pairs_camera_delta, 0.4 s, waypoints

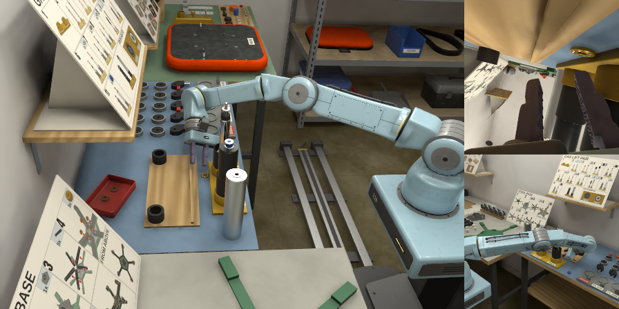R -112 16 1311, -2 96 -29, 83 17 53, 29. Camera 848, 6 -80 -59

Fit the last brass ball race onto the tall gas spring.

position x=+1 y=+14 z=-3 rotation rx=+0.1 ry=-0.4 rz=-0.3
